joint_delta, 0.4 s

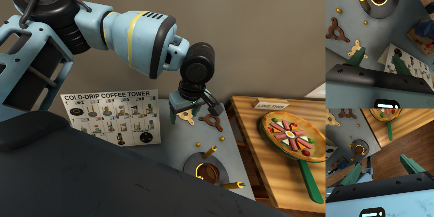R joints 19 123 35 108 -47 104 -145, 335 -369 1268, 0 0 -100, 0 -100 0, 110. L joints 131 19 -104 110 105 -77 -50, 401 31 1019, 0 0 -100, -67 74 0, 80. Torso joints 449. Base. Head 20 52. Camera 160 26 1356, 58 21 -78, 34 -94 0

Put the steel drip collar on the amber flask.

R498500499501499499500500 L527663486502513450336500 T501 B500500500
